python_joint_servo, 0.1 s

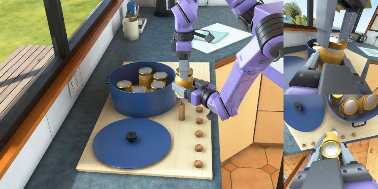R joints 148 29 45 114 -23 -80 107, 427 -118 244, 0 0 -100, -48 -88 0, 62. L joints 122 0 30 117 -77 76 -29, 430 -125 186, 31 -95 1, -95 -31 0, 67. Torso joints 832. Base. Camera 876 905 817, -23 -83 -51, -95 30 -6
right.servo_j([2.584, 0.504, 0.784, 1.986, -0.402, -1.394, 1.862])
right.gripper.move(0.062)
left.servo_j([2.137, -0.008, 0.527, 2.042, -1.335, 1.334, -0.499])
left.gripper.move(0.067)
torso.move(0.832)
base.move(0.000, 0.000, 0.000)

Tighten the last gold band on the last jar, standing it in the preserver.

right.servo_j([2.705, 0.379, 0.650, 1.993, -0.281, -1.276, 2.328])
right.gripper.move(0.051)
left.servo_j([2.141, -0.008, 0.528, 2.044, -1.329, 1.332, -0.498])
left.gripper.move(0.055)
